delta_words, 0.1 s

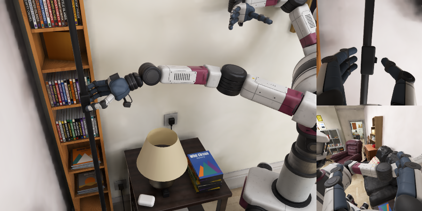R 365 295 1070, 0 7 -100, -100 1 0, 126, tips 0 -75 145, 23 74 147, 0 74 147, -23 74 147. L -239 490 780, -90 29 -33, 34 0 -94, 59, tips 0 39 145, 23 -37 147, 0 -37 147, -23 -37 147. Camera 1103, 0 54 84, 100 0 0

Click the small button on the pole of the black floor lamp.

R right 0 tipaway 0 L left 3 down 1 near 1 tipaway 0 close 8t500495500i500505500m500505500r500505500
